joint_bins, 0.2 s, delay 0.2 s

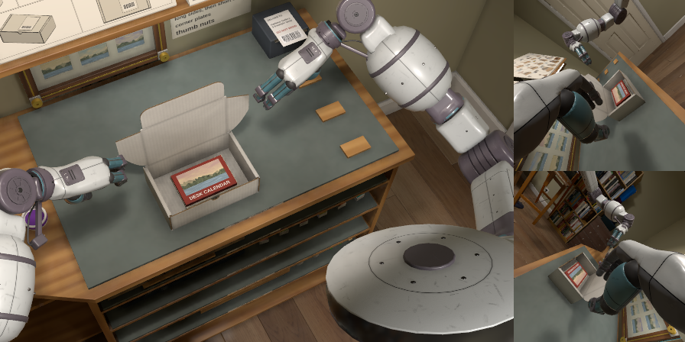R joints 75 39 -31 91 104 -85 -74, 742 -161 1053, 22 35 -91, -29 91 29, 53, tips 21 19 153, 30 93 154, 6 93 154. L joints 72 63 -40 103 111 -64 -68, 703 277 1040, 32 -23 -92, -1 97 -24, 50, tips 21 -23 153, 30 -93 154, 6 -93 155. Torso joints 463. Base. Camera -50 345 2261, 45 -26 -85, -46 -89 3

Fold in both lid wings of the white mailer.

135 122 126 114 131 114 95 107 128 128 128 128 128 128 128 128 128 134 116 129 111 134 106 96 107 128 128 128 128 128 128 128 128 128 129 128 128 128
